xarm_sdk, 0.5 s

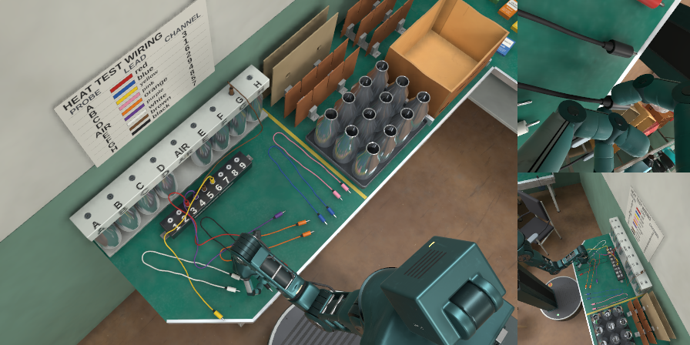R 342 34 32, -54 5 -84, -83 7 55, 24, tips 0 30 106, 14 8 138, -12 7 135. Base. Camera 190 252 1505, 24 -30 -92, -77 -64 1
arm.set_servo_cartesian([342.4, 34.3, 31.8, 146.9, -0.1, -94.9])
arm.set_gripper_position(136)
arm.move_thumb(0.0, 29.5, 106.3)
arm.move_index(14.5, 8.4, 138.3)
arm.move_middle(-12.2, 7.0, 134.9)
base.move(0.0, 0.0, 0.0)

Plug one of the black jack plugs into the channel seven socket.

arm.set_servo_cartesian([372.9, 25.8, 50.0, 159.4, -2.8, -97.1])
arm.set_gripper_position(48)
arm.move_thumb(0.0, 29.4, 106.4)
arm.move_index(1.5, 1.4, 128.8)
arm.move_middle(-4.9, 2.9, 130.2)
base.move(0.1, 0.0, 0.0)
